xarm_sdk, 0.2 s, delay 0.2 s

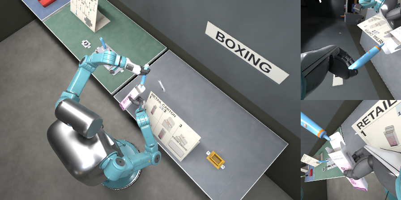R 427 50 1044, -9 99 -11, 70 -2 -72, 23, tips 15 27 124, 21 65 125, 4 65 126. L 570 54 1213, 70 -6 -71, -6 99 -15, 18, tips 16 -30 124, 21 -64 125, 4 -64 125. Base. Camera 233 -496 2217, 21 35 -91, 73 -68 -9
right.set_servo_cartesian([426.9, 50.3, 1043.9, -99.0, -43.6, 11.6])
right.set_gripper_position(206)
right.move_thumb(15.4, 27.0, 124.4)
right.move_index(20.7, 65.1, 124.9)
right.move_middle(4.1, 65.5, 125.6)
left.set_servo_cartesian([570.2, 53.9, 1212.6, -168.3, 43.2, -168.3])
left.set_gripper_position(163)
left.move_thumb(16.3, -30.3, 123.8)
left.move_index(20.7, -63.7, 125.0)
left.move_middle(4.4, -63.8, 124.8)
base.move(0.0, 0.0, 0.0)

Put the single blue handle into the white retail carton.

right.set_servo_cartesian([426.8, 50.3, 1043.9, -99.0, -43.6, 11.6])
right.set_gripper_position(72)
right.move_thumb(16.4, 34.5, 122.6)
right.move_index(20.3, 58.8, 123.1)
right.move_middle(4.1, 62.3, 124.7)
left.set_servo_cartesian([561.4, 57.6, 1199.1, -169.7, 40.8, -170.5])
left.set_gripper_position(34)
left.move_thumb(18.0, -43.4, 119.7)
left.move_index(21.1, -55.6, 122.6)
left.move_middle(4.7, -60.7, 123.5)
base.move(0.1, 0.0, 0.0)
